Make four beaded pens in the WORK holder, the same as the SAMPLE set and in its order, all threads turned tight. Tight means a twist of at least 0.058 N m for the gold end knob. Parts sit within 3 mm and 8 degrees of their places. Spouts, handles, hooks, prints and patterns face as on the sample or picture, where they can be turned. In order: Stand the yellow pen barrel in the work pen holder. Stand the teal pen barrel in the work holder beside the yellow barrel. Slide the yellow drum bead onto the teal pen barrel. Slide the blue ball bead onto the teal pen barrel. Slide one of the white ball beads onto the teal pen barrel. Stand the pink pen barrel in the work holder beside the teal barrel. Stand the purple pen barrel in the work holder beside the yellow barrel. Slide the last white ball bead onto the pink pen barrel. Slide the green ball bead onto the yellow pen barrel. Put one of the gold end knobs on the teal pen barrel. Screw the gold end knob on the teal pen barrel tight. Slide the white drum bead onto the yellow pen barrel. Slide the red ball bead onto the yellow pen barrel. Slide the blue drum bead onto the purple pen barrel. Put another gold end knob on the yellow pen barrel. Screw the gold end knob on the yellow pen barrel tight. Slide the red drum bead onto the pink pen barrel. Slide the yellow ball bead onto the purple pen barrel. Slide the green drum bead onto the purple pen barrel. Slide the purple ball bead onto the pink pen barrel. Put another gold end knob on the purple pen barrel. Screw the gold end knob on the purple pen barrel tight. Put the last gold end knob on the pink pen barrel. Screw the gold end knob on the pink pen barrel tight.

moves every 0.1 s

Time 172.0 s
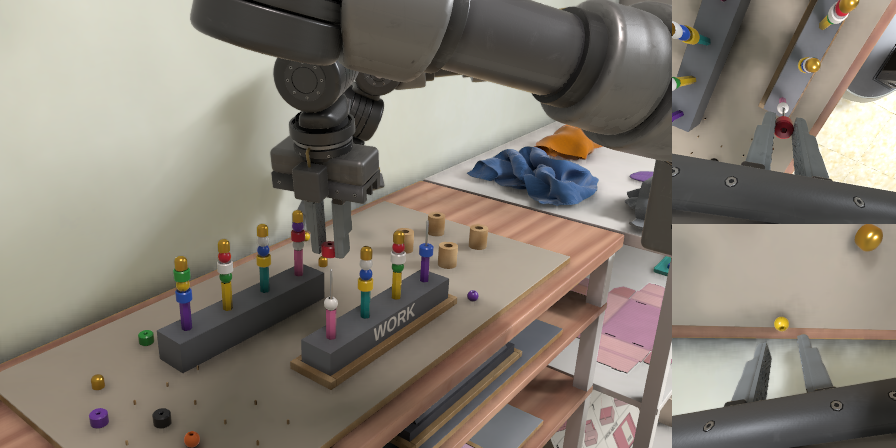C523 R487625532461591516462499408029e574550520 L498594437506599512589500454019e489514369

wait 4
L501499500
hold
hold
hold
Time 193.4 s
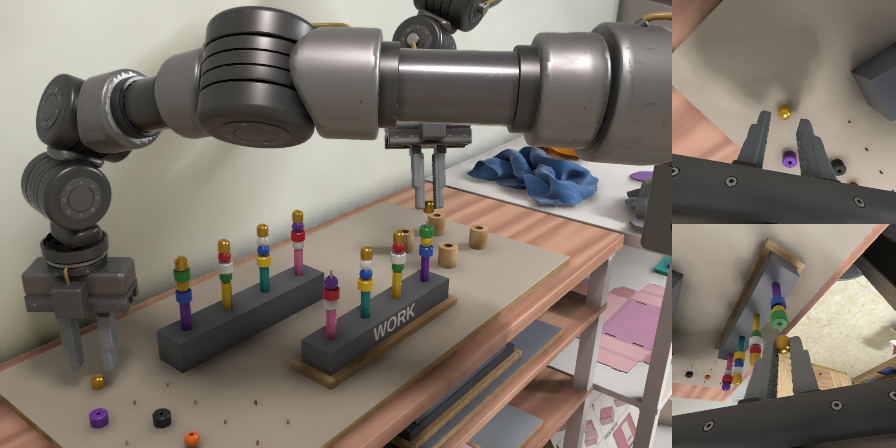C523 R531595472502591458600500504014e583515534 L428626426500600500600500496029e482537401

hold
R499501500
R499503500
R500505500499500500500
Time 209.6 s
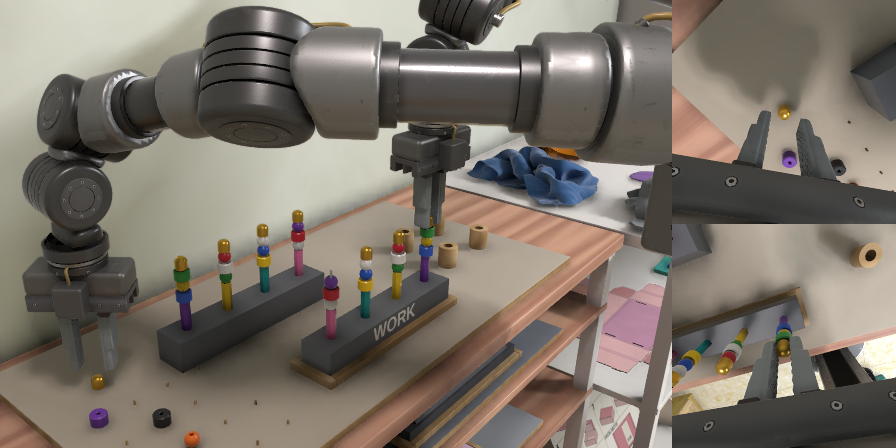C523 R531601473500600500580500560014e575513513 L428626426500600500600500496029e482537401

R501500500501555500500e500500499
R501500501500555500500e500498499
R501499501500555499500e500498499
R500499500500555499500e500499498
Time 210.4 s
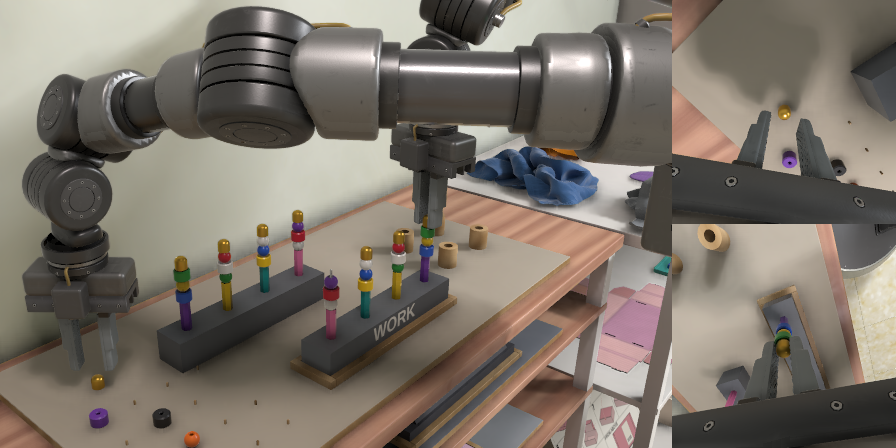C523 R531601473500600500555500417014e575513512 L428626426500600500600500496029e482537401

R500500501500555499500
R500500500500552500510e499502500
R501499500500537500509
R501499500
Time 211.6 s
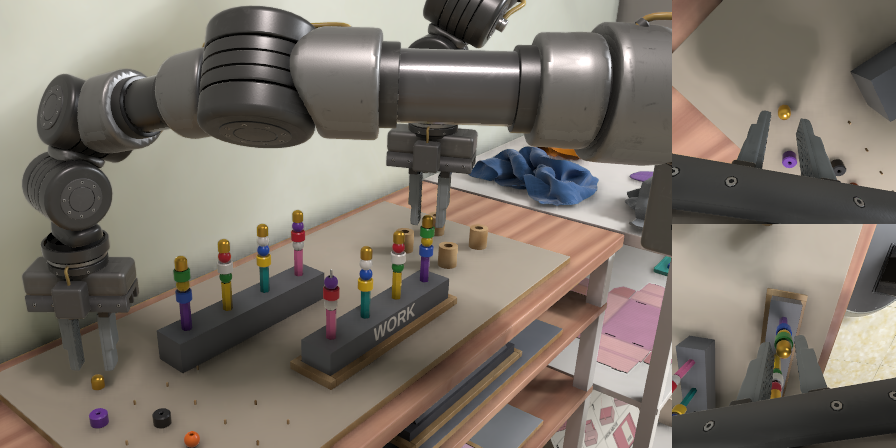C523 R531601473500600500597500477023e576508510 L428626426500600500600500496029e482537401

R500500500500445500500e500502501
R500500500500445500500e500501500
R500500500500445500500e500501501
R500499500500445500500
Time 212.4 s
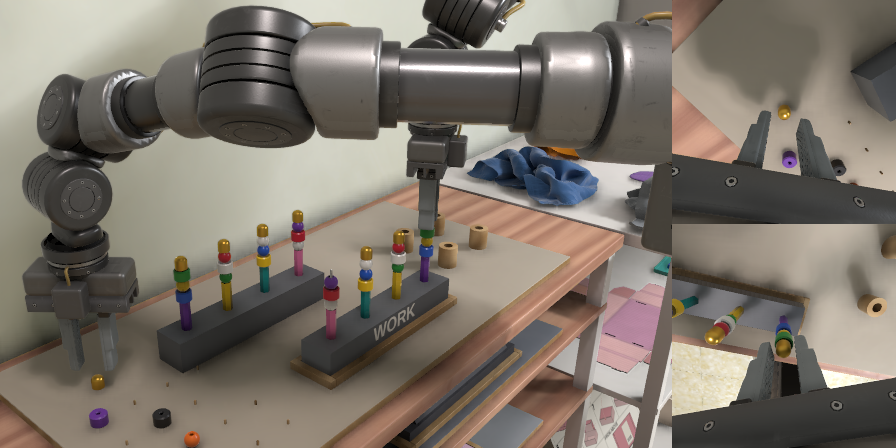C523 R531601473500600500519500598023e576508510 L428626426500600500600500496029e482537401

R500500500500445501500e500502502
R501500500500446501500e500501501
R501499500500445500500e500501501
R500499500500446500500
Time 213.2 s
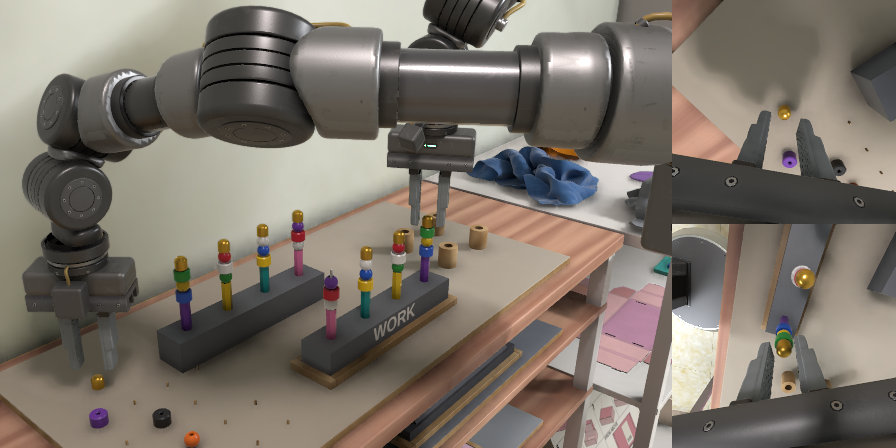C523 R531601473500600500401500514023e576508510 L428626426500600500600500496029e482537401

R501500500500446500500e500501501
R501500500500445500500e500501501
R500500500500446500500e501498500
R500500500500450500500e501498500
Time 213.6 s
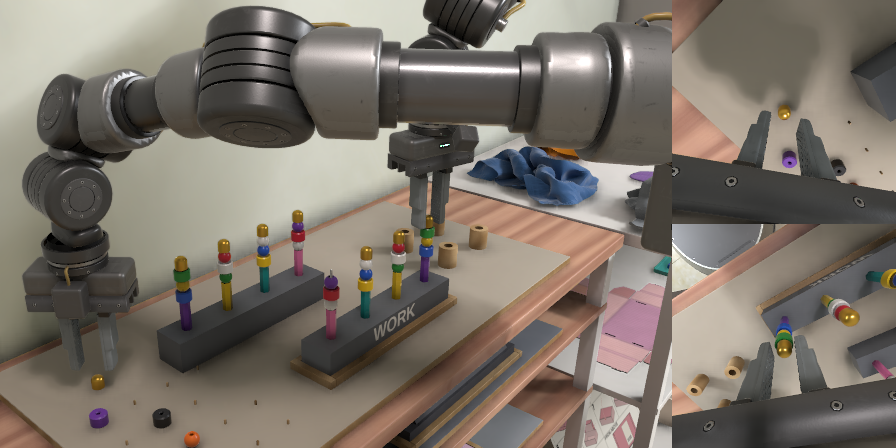C523 R531601473500600500421500439023e576508510 L428626426500600500600500496029e482537401

R500500500500468500500
R500499500500488500500
R500499501
hold
hold
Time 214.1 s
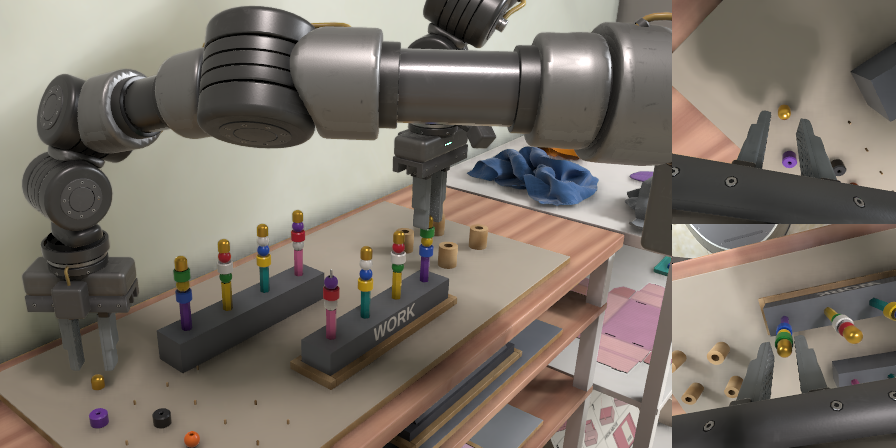C523 R531601473500600500434500425023e576507510 L428626426500600500600500496029e482537401

hold
R500500499500503500486
R500500499500507500500
R501500499500518500500
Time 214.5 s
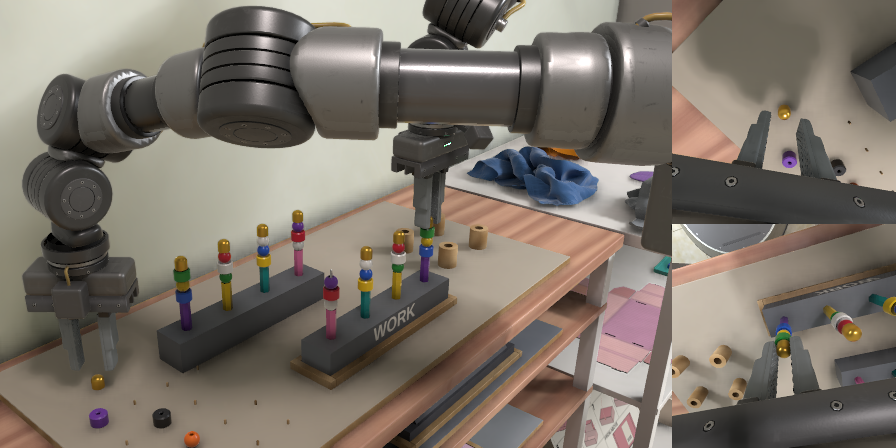C523 R531601473500600500428500430015e576508509 L428626426500600500600500496029e482537401

R501500500500529500500
R500500500500541500500
R500500500500550500494
R501500500500554500500
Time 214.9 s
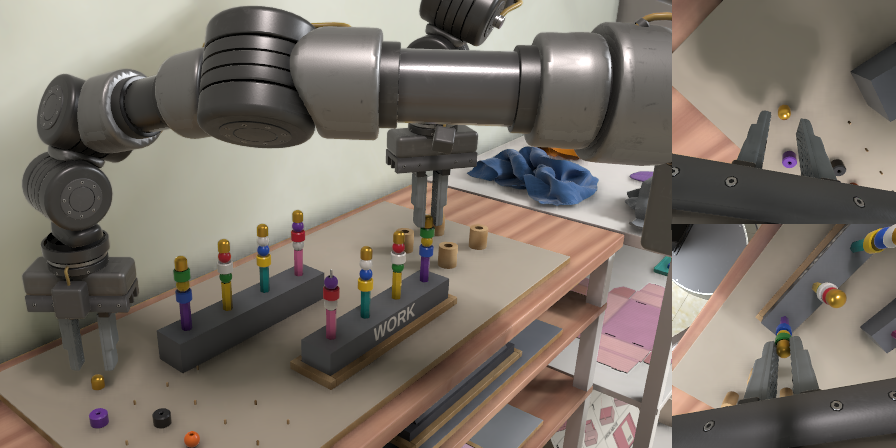C523 R531601473500600500401500487014e575512511 L428626426500600500600500496029e482537401

R501500500500555500500e499507504
R501500500500555500500e500499500
R500500500500555500500e500498499
R500500500500554499500e500499499
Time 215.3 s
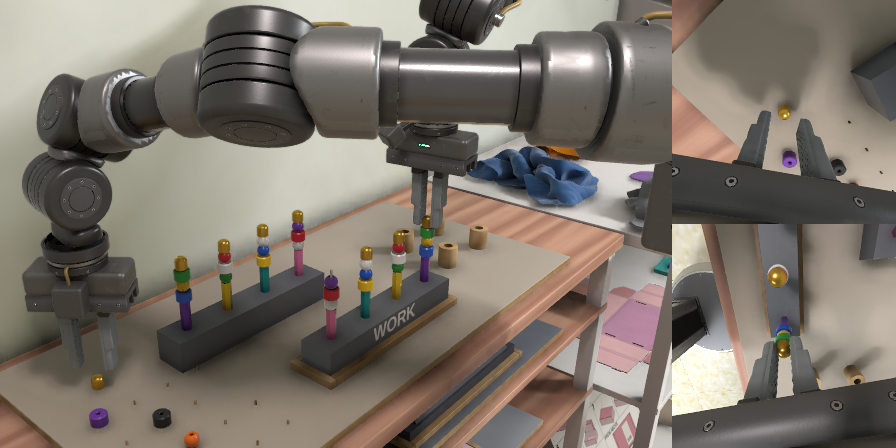C523 R531601473500600500423500563014e575513512 L428626426500600500600500496029e482537401

R501500500500555499500e500499498
R501500500500555500500e500500500
R501500500500555500500e500499499
R501500500500555499500
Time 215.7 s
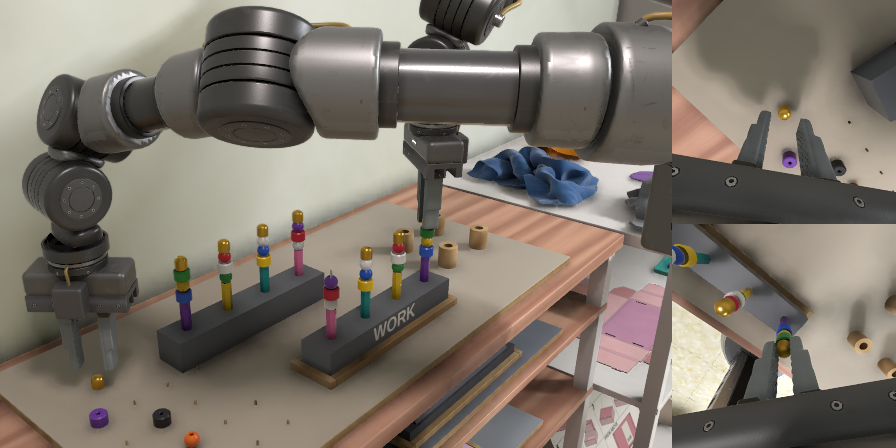C523 R531601473500600500493500600014e575513512 L428626426500600500600500496029e482537401

R501500500500555499500e500501500
R500500500500555499500e500499499
R500500500500555500500e500498499
R501500500500554500500e500499500
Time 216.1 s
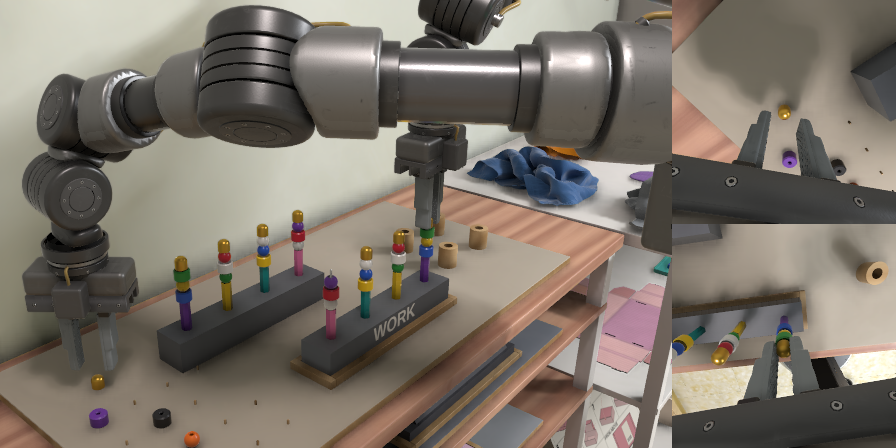C523 R531601473500600500568500573014e575513512 L428626426500600500600500496029e482537401

R501500500500555500500e500501500
R501499500500555499500e500499498
R501499500500555499500e500500499
R500500500500555499500e500500499
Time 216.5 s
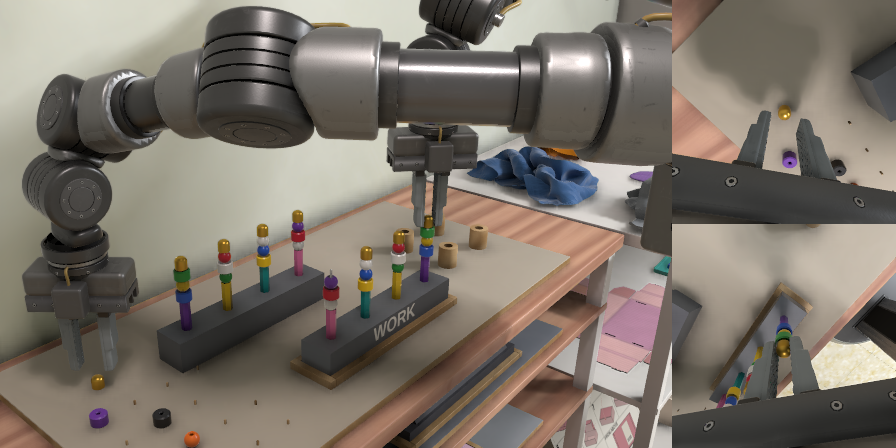C523 R531601473500600500600500501014e575513512 L428626426500600500600500496029e482537401

R501500500500555499500e500499499
R501500500500555499500e500500500
R501500500500554500500e500501501
R501500500500555500500e500501501
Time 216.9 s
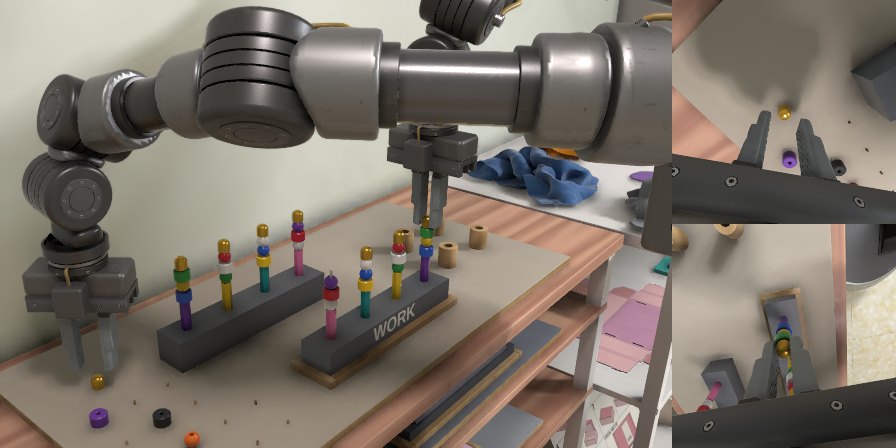C523 R531601473499600500570500428014e575513512 L428626426500600500600500496029e482537401

R501500500500555499500e500500499
R501500500500555499500
R500500500500552499510e499507503
R500500500499537500509e499501500
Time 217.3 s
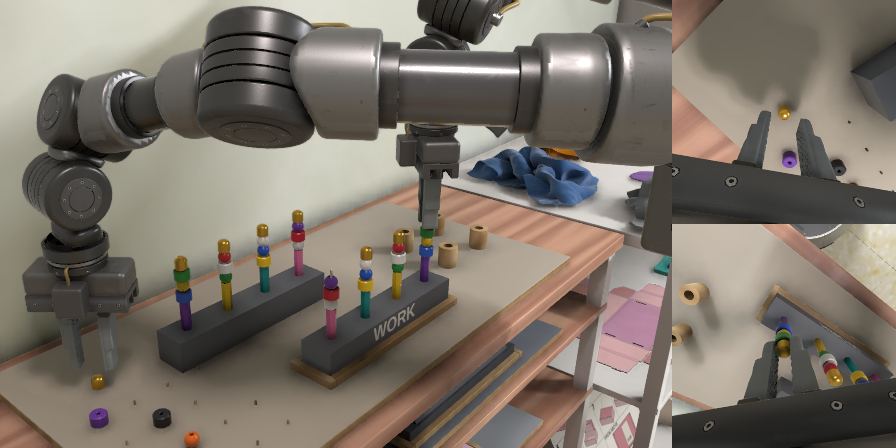C523 R531601473500600500500500400014e575515513 L428626426500600500600500496029e482537401

hold
R501499500500485500500e502490496
R501499500500459500500
R501499500500447500500
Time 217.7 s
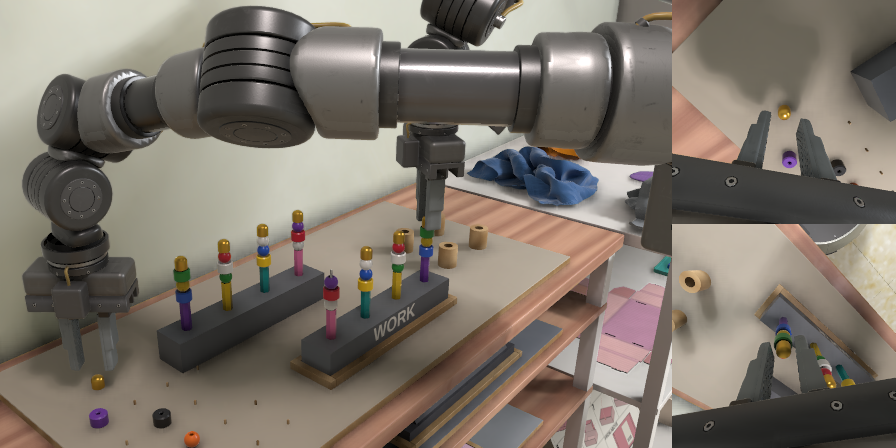C523 R531601473500600500531500405023e576511511 L428626426500600500600500496029e482537401

R500500500500446500500
R500500501500446500500
R500500501500445500500e501498500
R500500500499445501500
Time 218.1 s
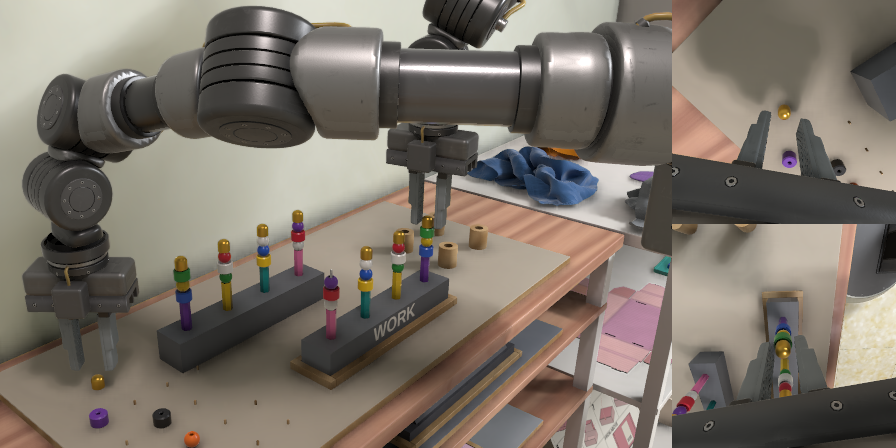C523 R531601473500600500590500457023e576508510 L428626426500600500600500496029e482537401

R500500500499446501500e500501502
R500499501500445500500e500500500
R500499500500445500500e499501498
R500500500500446501500e499502501
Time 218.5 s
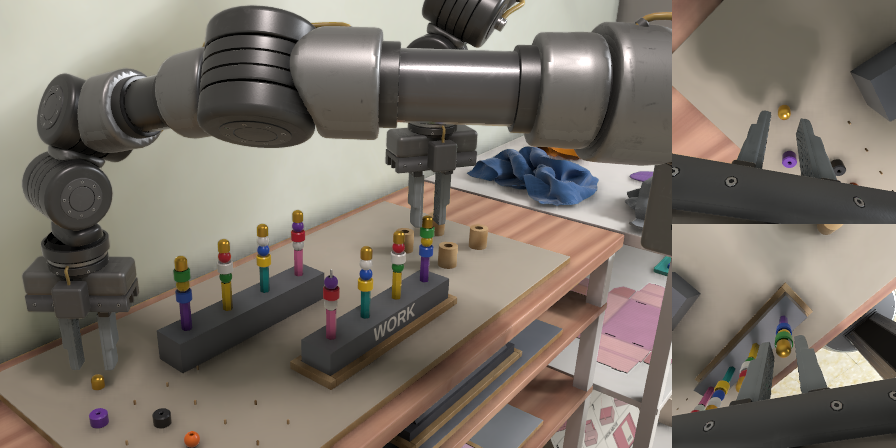C523 R531601473500600500593500536023e576508510 L428626426500600500600500496029e482537401

R501500500500446501500e500501501
R501500500500445500500e500500500
R501500500500445500500e500500499
R500500500500445500500e501498500
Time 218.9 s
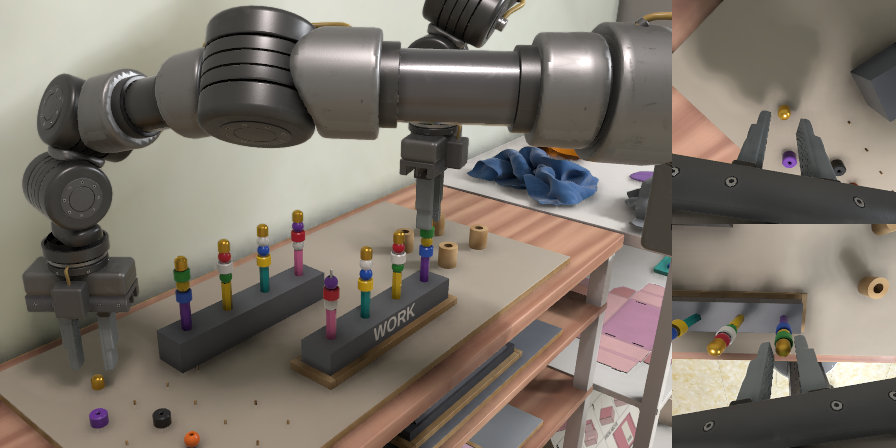C523 R531601473500600500538500592023e576508510 L428626426500600500600500496029e482537401

R500500500500446501500e500500500
R500500500500446501500e500499500
R500500500500445500500e500500500
R500499500500445500500e500501501
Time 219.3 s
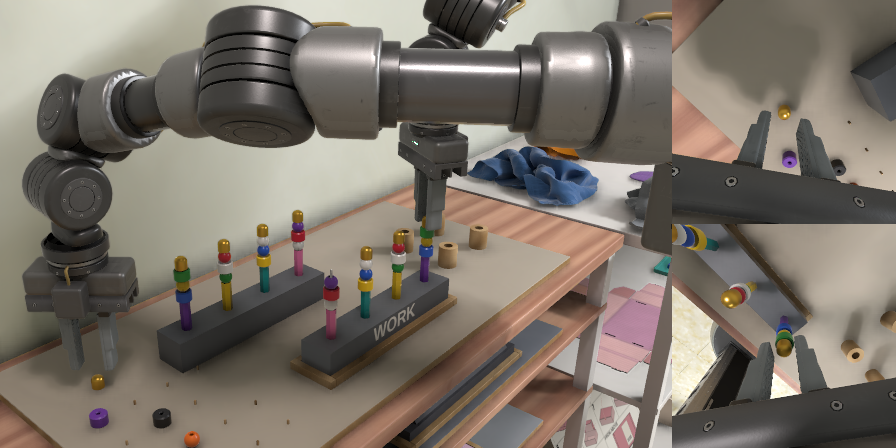C523 R531601473500600500459500591023e576508510 L428626426500600500600500496029e482537401

R501500500500446500500e500501501
R501500500500446500500e500501501
R500500500500445500500e501499501
R500500500499445500500e501498500
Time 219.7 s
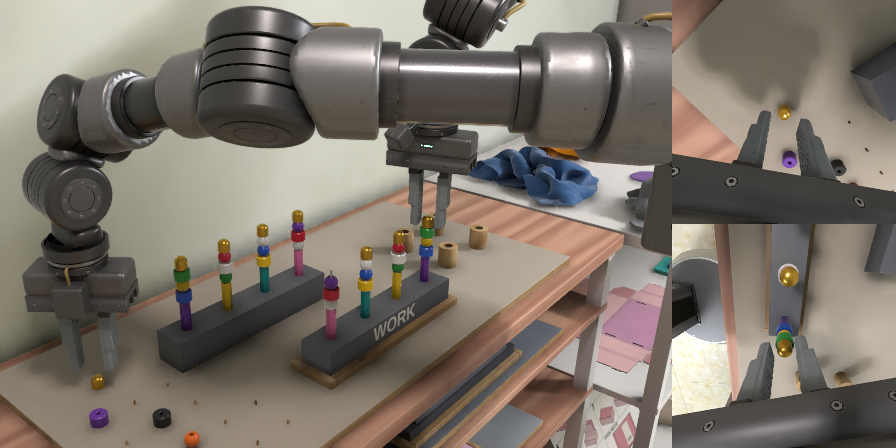C523 R531601473500600500406500534023e576508510 L428626426500600500600500496029e482537401

R500500500500445500500e500500500
R500499501500445500500e500500500
R500499500500445500500e500500500
R500500500500445501500e500499499
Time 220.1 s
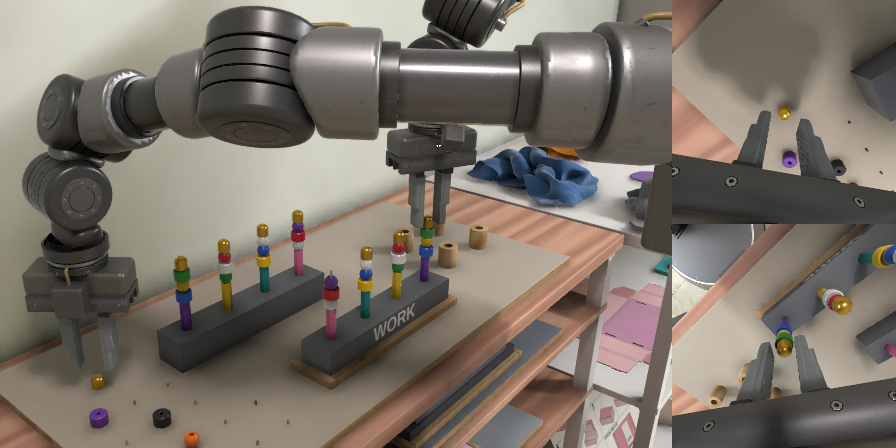C523 R531601473500600500411500455023e576508510 L428626426500600500600500496029e482537401

R501500500500449501500e501498500
R501500500500468500500
R500500500500488500500
hold
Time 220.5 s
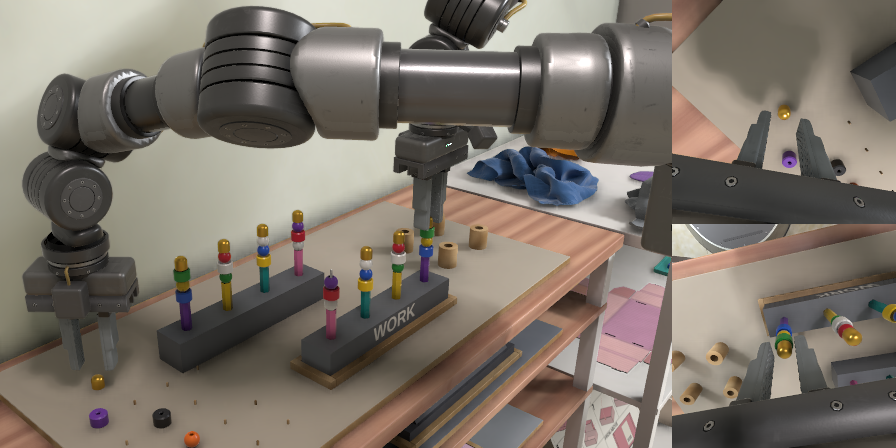C523 R531601473500600500435500424023e577507509 L428626426500600500600500496029e482537401

hold
R500499501500503499486
R500499501500508499500
R500500500500518500500
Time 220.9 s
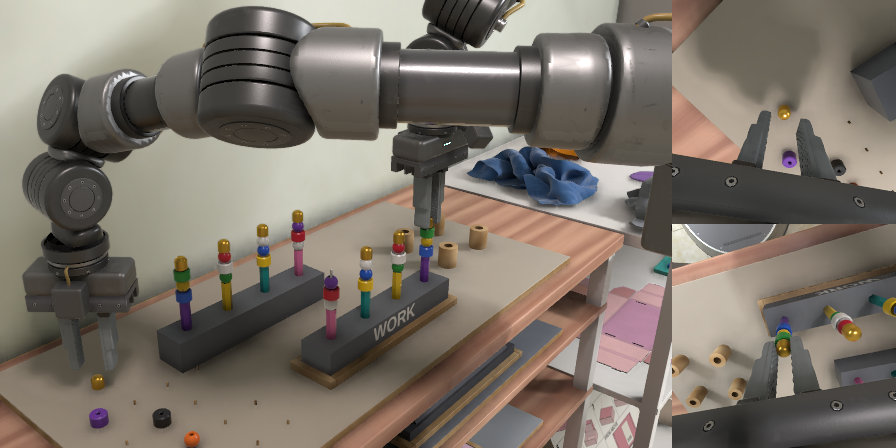C523 R531601473500600500429500430015e576508509 L428626426500600500600500496029e482537401

R501500500500529500500
R500500500500542500500
R500500500500550500494
R500500500500554500500e498509505
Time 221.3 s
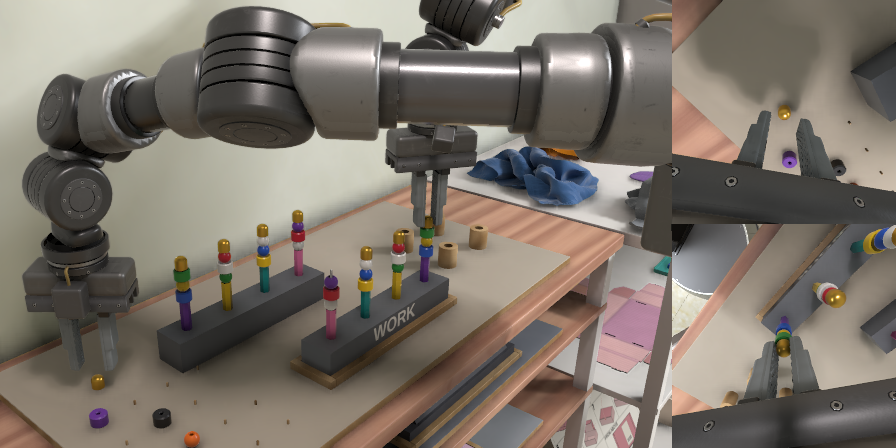C523 R531601473500600500401500486014e575512511 L428626426500600500600500496029e482537401

R501500500500552500500
R501500500500540500500
R501500500500526500500e500501501
R500500500500519500500
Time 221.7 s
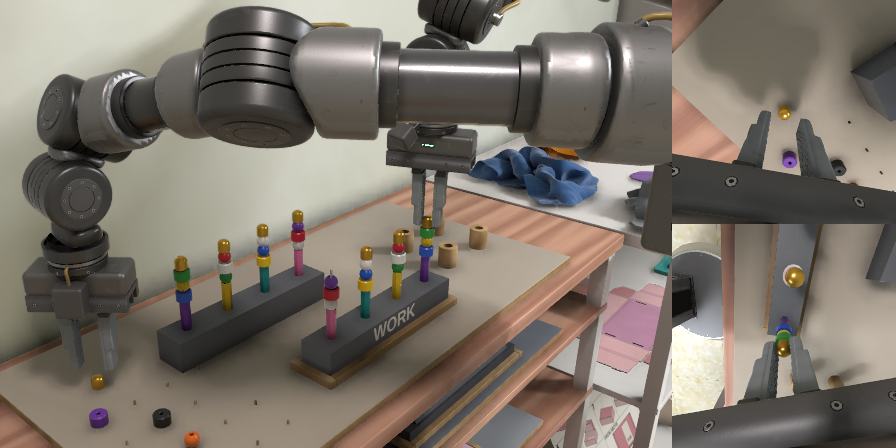C523 R531601473500600499408500539014e575514513 L428626426500600500600500496029e482537401

R500500500500518500500e501494497
R500500500500518499500
R501500500500520499500
R501500500501533500500e500501500
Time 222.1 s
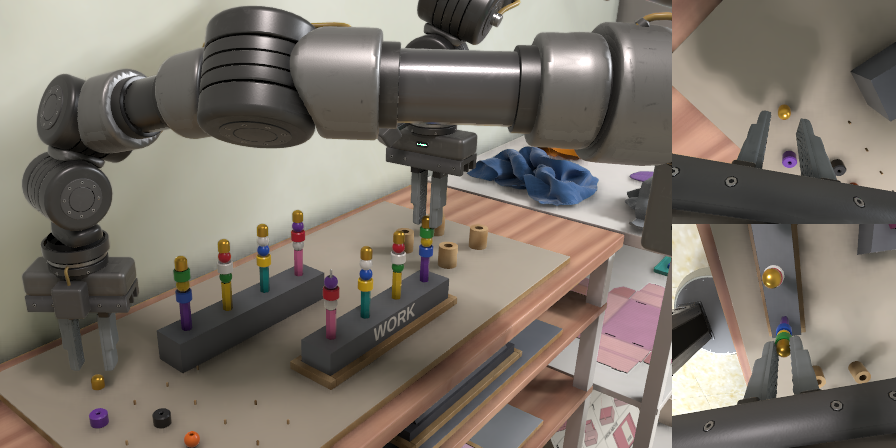C523 R531601473500600499424501565014e575513512 L428626426500600500600500496029e482537401

R501500501501547500500e500500500
R501500501500553499500e500499499
R500500500500555499500e501498500
R500500500500555500500e500500500
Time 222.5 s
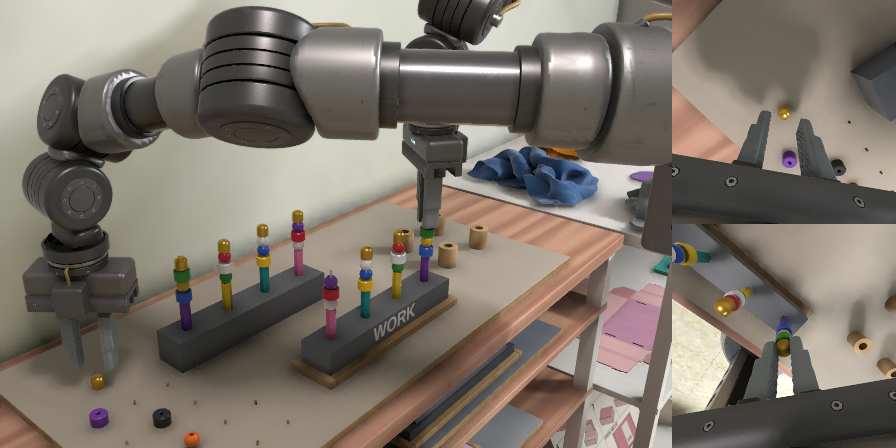C523 R531601473500600499492501600014e575513512 L428626426500600500600500496029e482537401

R500500500501555500500e500499499
R501500500501555500500e500500499
R501500500500555500500e500500500
R500500501500555499500e500499499
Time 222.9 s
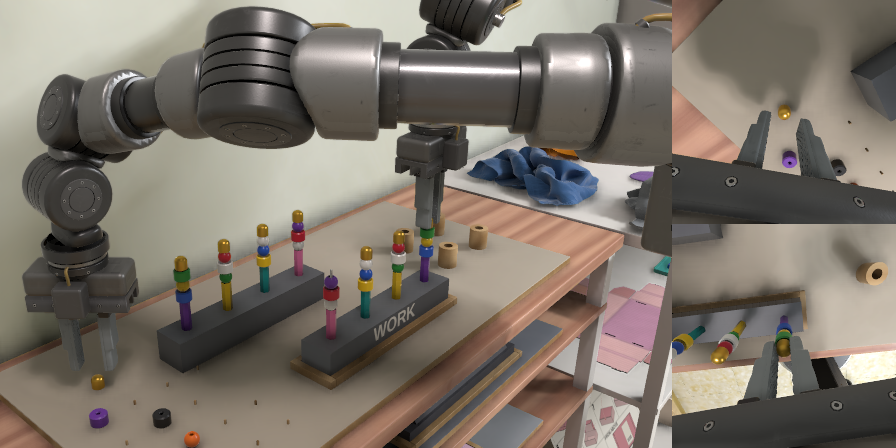C523 R531601473500600500568500574014e575513512 L428626426500600500600500496029e482537401

R500499501500554499500e499501499
R501499500500554499500e500500500
R501500500500552500500
R501500500501541500500e500501500
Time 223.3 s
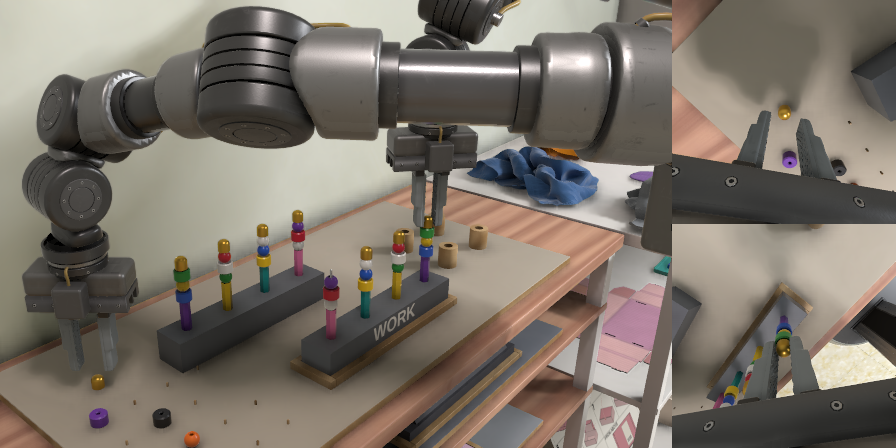C523 R531601473500600499600500507014e575514513 L428626426500600500600500496029e482537401

R501500500500500500500e500500500
hold
hold
hold
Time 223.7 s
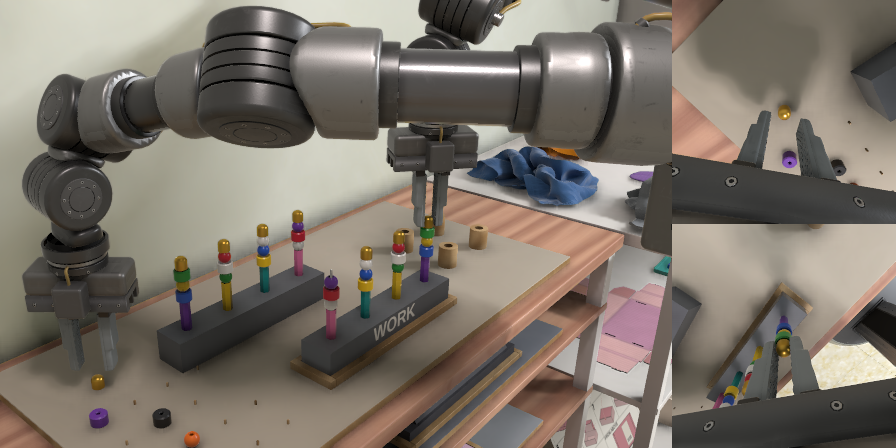C523 R531601473500600499599500514014e575514513 L428626426500600500600500496029e482537401

hold
hold
R500500500500501500500
R500500500500508500500
R500500500500517500500e500497497
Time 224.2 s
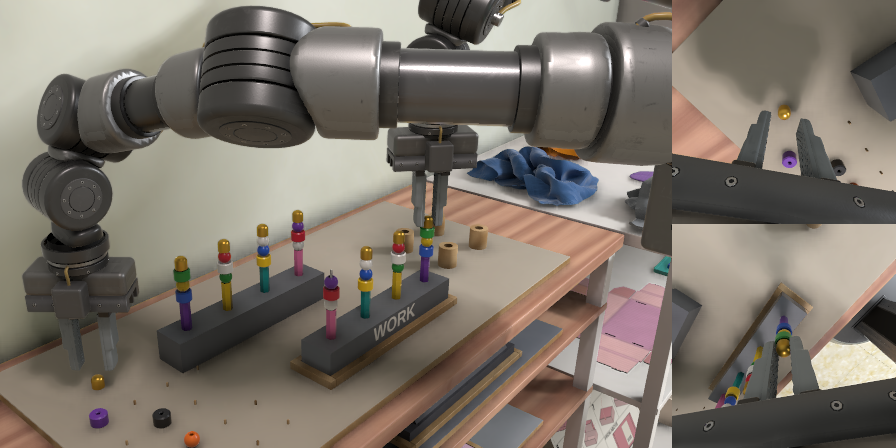C523 R531601473500600500600500510014e575514513 L428626426500600500600500496029e482537401

R500500500500531499500
R500500500500542499500e500497497
R500500500500491500500e501498500
hold
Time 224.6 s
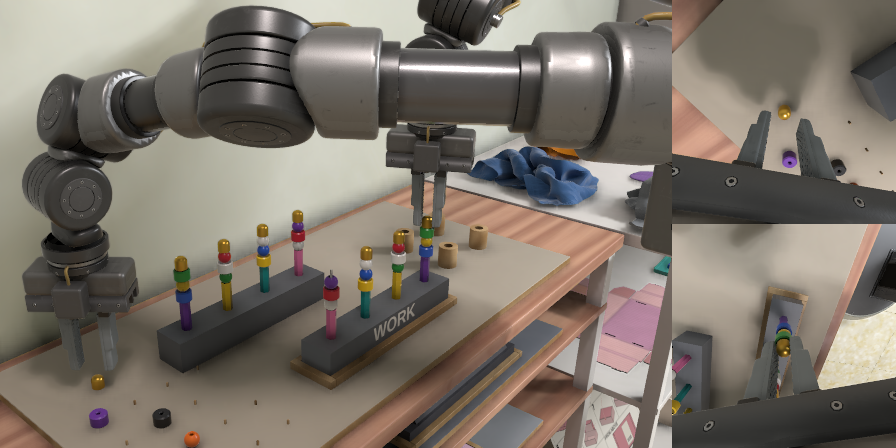C523 R531601473500600500599500484014e575513512 L428626426500600500600500496029e482537401

hold
hold
hold
R501500500500508500500
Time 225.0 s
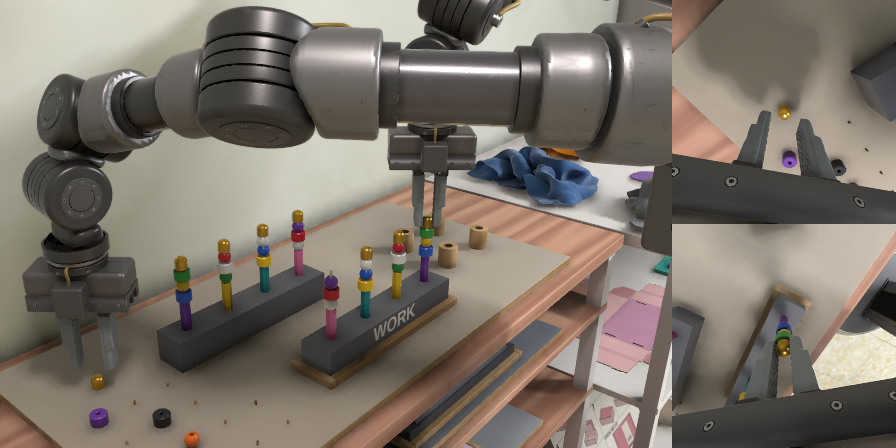C523 R531601473500600500600500496014e575513512 L428626426500600500600500496029e482537401

R501500500501517500500e500498498
R501500500501529500500e500498498
R501500500500539500500e500501501
R501500501500545500500e500500501
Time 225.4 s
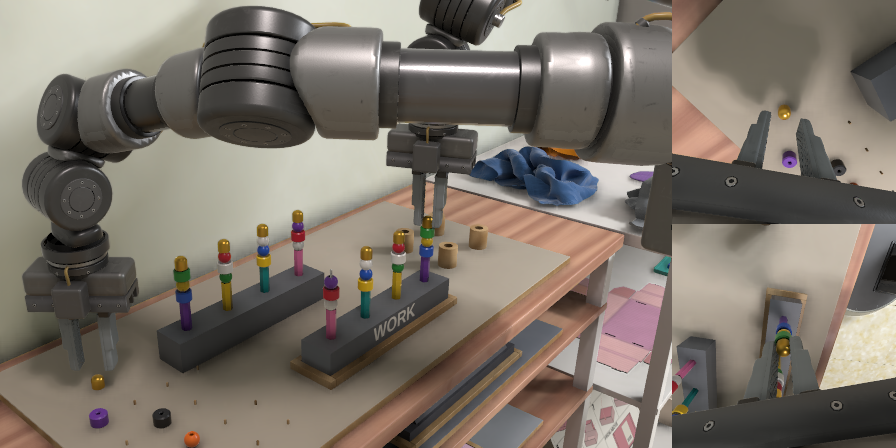C523 R531601473500600500591500458014e575513512 L428626426500600500600500496029e482537401

R501500501500544500500
R500500500500486500500e500501500
hold
hold
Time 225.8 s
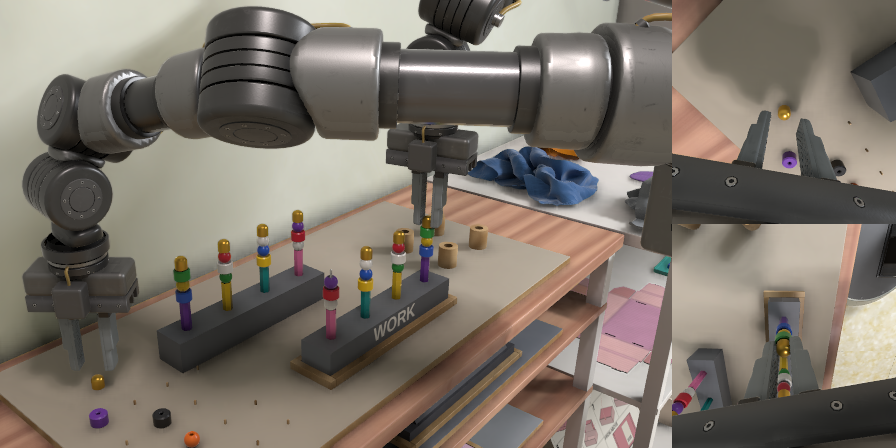C523 R531601473500600500589500454014e575513512 L428626426500600500600500496029e482537401

hold
hold
R501500500500504500500 L500505501
R501500500500508500500 L500511501
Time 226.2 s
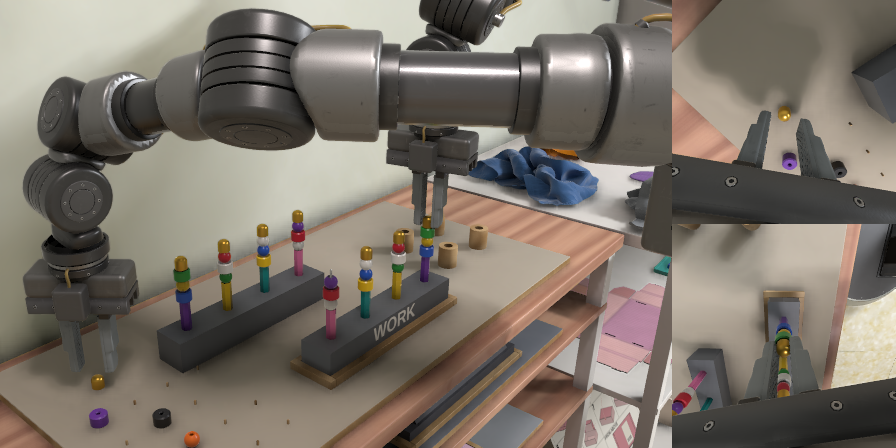C523 R531601473500600500587500450014e575513512 L428627426500600500600500496029e482538401

R500500500 L500515501
L500514501
L501510501500501500500
L500505500
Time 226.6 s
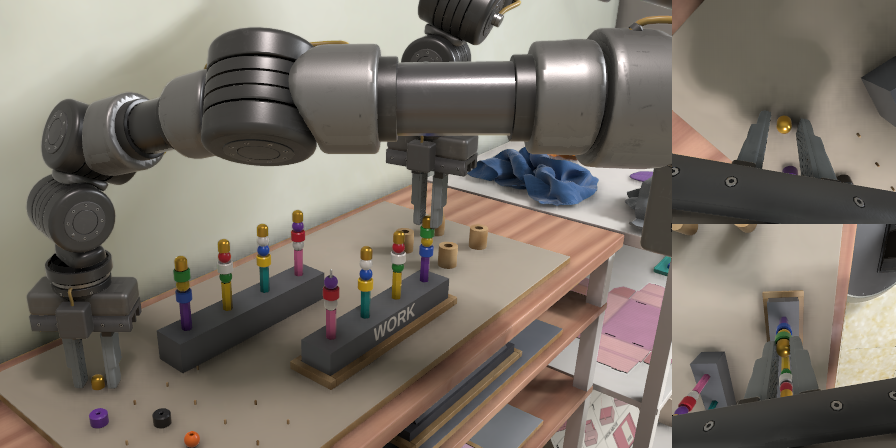C523 R531601473500600500585500448014e575514512 L428632427500600500600500496029e482542403

L500502500
hold
hold
R500500500500500500511 L501500500500500500481
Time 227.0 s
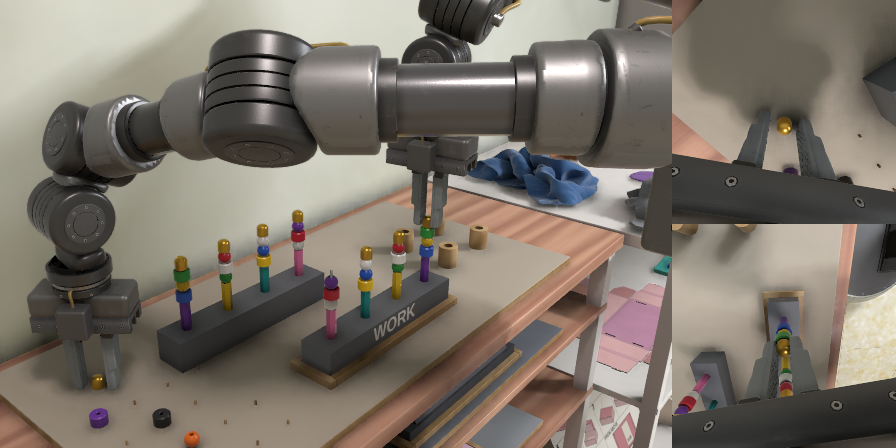C523 R531601473500600500585500448014e575514512 L428633427500600500600500496029e482542403

hold
hold
hold
hold
L500499500500500500495
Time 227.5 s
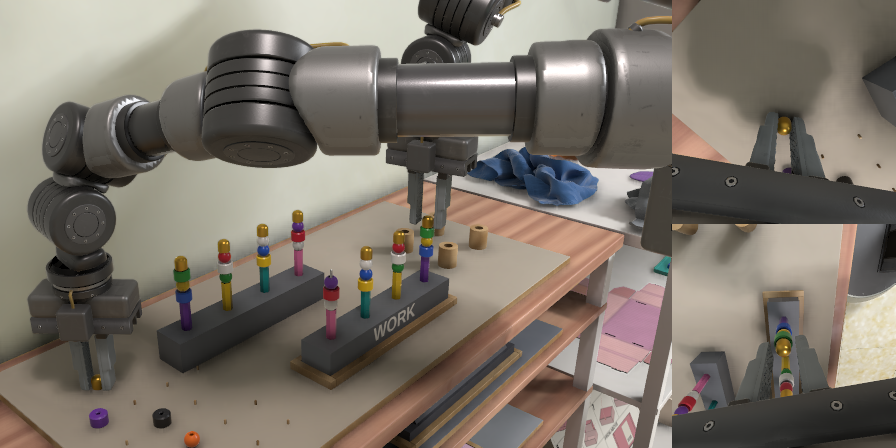C523 R531601473500600500585500448025e575514512 L428633427500600500600500496014e482542403

R502495501 L500494500500499500500
R503486503e506483502 L500484500500497500500
R510481511e511476512 L503471500500493500500
R521481523e515479527 L506459501500489500500
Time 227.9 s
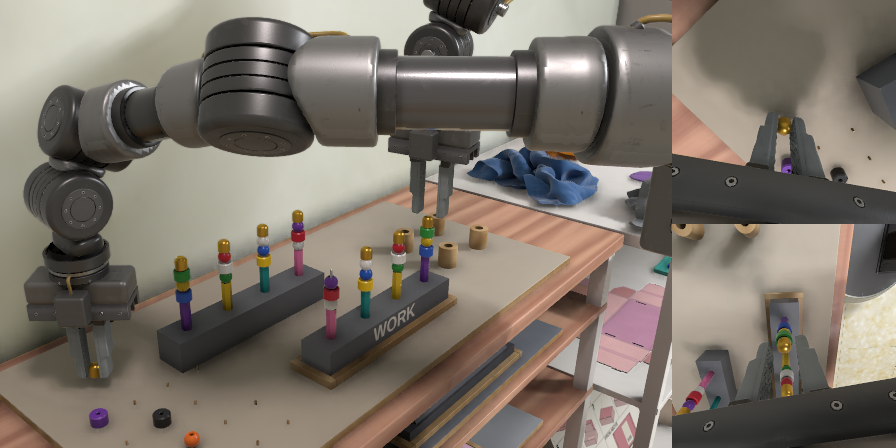C523 R533597475500600501585500448025e577508514 L428626427500600500600500501014e482538401

R530485534e520484542 L516455503500486500500
R534489540499500500500e523488548 L529457507500486500500e504468467
R534492540e525491547 L541463507500485500500e506468462
R531495535 L548471508500484499500e508472466
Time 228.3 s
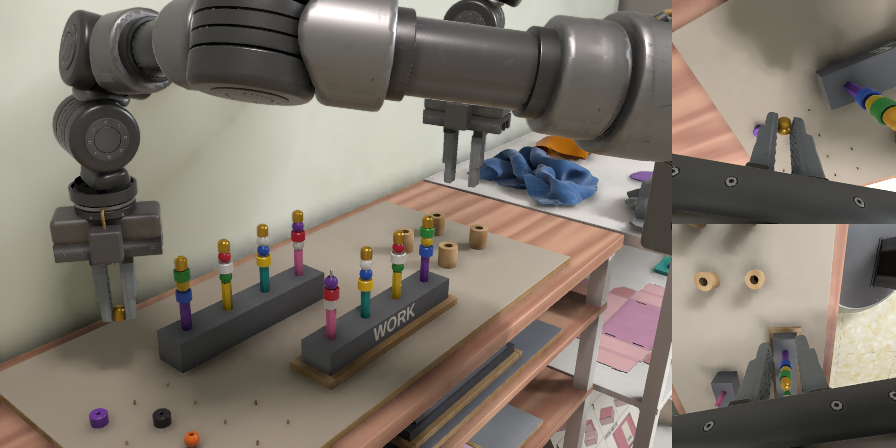C523 R547592490499600500585500448025e587503533 L439609429499600500598501522014e483524388

R524499528 L552478508500484499500e508477473
R517503520 L554482508500484499500e508480478
R510505512 L555484509500484499500e508481483
L556485509500484499500e507483489
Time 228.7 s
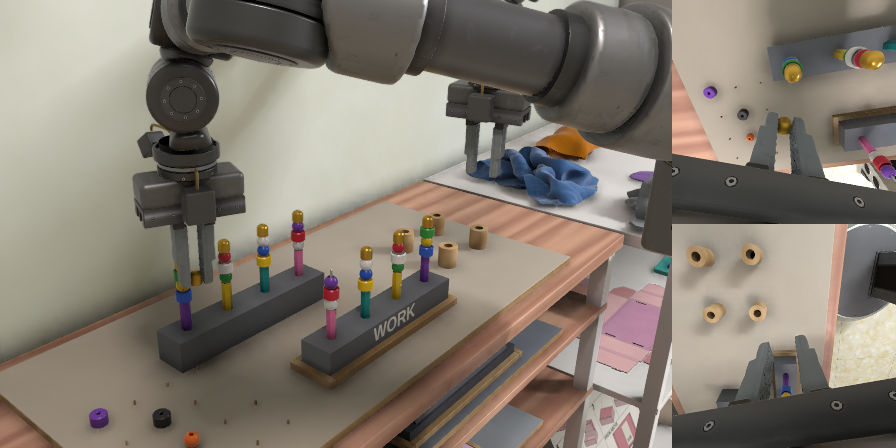C523 R555592499500600500585500448025e594503543 L462600432499600500590501544014e486515377

L556487509500484498500e506485493
L556488509500484498500e506482499
L553489509500485499500e505483504
L549491509500486499500e503488506
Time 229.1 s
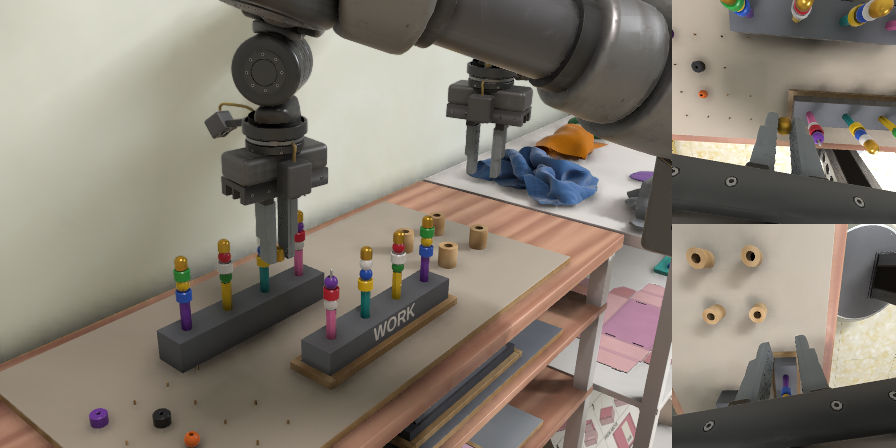C523 R555592499500600500585500448025e594503543 L485594434499600500577501564014e489508376

L540497507500489498500e501494507
L527503504500492498500
R500500500 L515505503500495499500
L506504501
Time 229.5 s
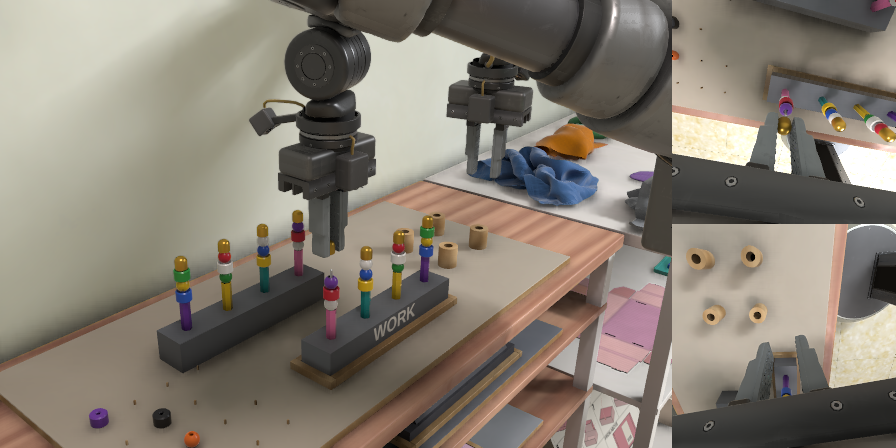C523 R555592499500600500585500448025e594503543 L497594436500600500568500573014e489506379

hold
hold
hold
L500501500
L500503501
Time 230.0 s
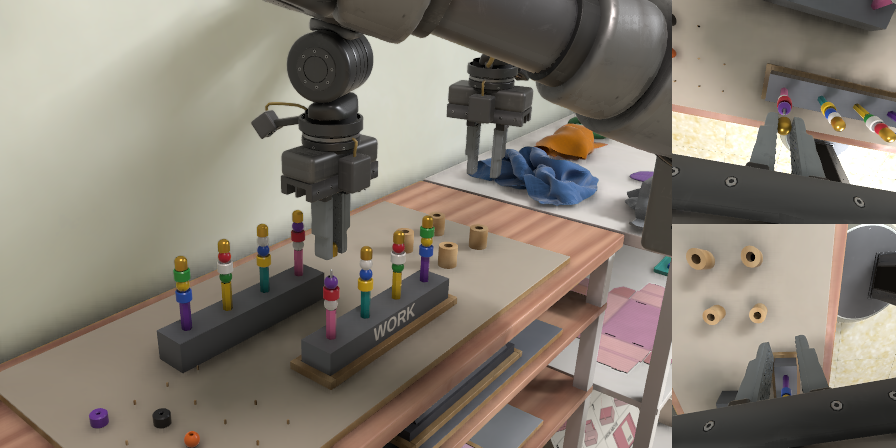C523 R555592499500600500585500448025e594503543 L497595436500600500568500573014e489507379

L501505501
L501506500
L500506500
L500506500
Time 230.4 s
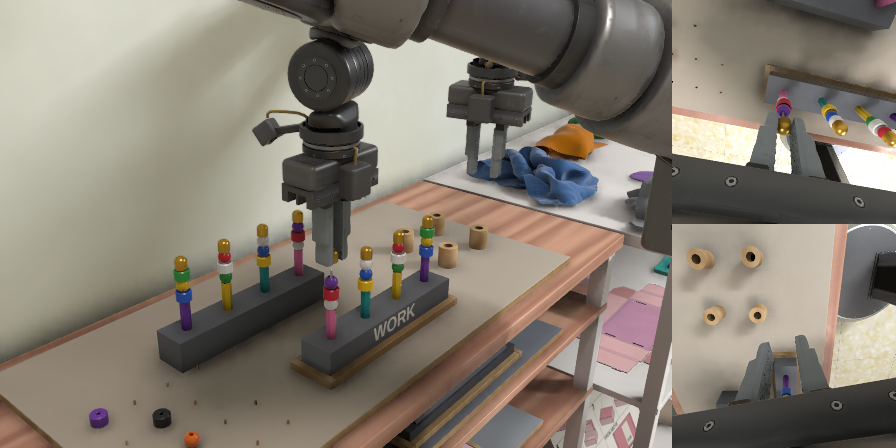C523 R555592499500600500585500448025e594503543 L498597437500600500568500573014e488508380

L500505500
L500505500
L500505500
L500506500
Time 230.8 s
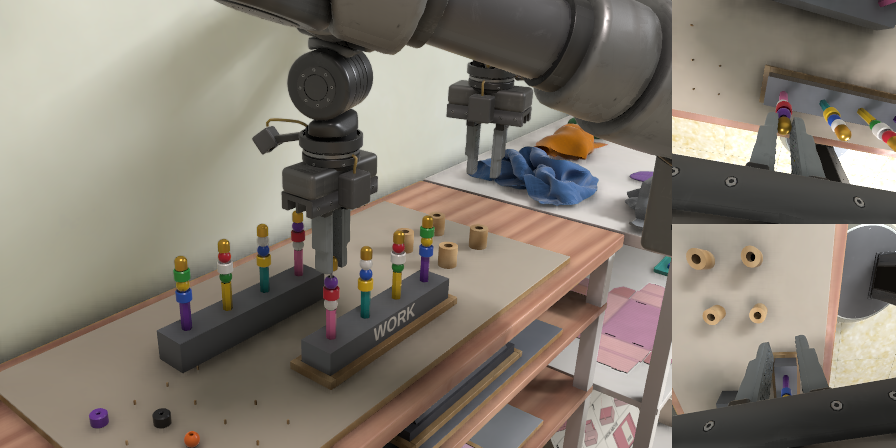C523 R555592499500600500585500448025e594503543 L498600437500600500568500573014e487510380

L501505500
L501504500
L500502500
hold
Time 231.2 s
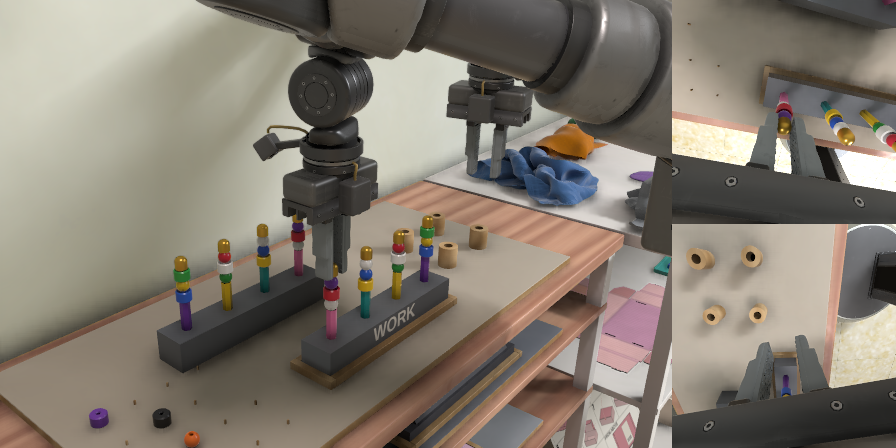C523 R555592499500600500585500448025e594503543 L498601436500600500568500573014e487511381

hold
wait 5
L500500500500509500500
L500500500500528500500
L500501500500543500500
